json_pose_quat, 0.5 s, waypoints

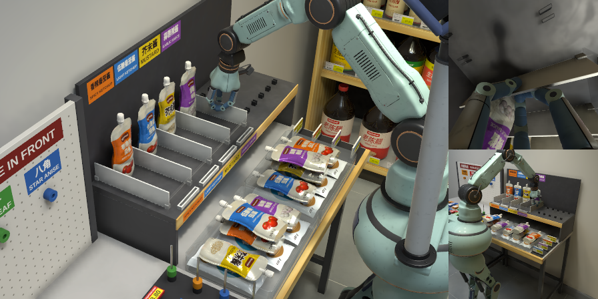R 594 -144 211, 18 -5 -98, -54 83 -14, 3, tips 0 -11 146, -5 7 142, -9 -1 144. Base. Camera -100 1261 1214, 34 -72 -60, -89 -46 4
{"arm": {"position": [0.594, -0.144, 0.211], "rotation": [0.082, -0.287, 0.953, -0.049], "gripper": 0.003, "thumb": [0.000, -0.011, 0.146], "index": [-0.005, 0.007, 0.142], "middle": [-0.009, -0.001, 0.144]}, "base": [0.000, 0.000, 0.000]}

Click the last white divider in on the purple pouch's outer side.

{"arm": {"position": [0.593, -0.145, 0.212], "rotation": [0.079, -0.287, 0.954, -0.045], "thumb": [0.000, -0.013, 0.146], "index": [-0.003, 0.009, 0.142], "middle": [-0.010, 0.000, 0.145]}}
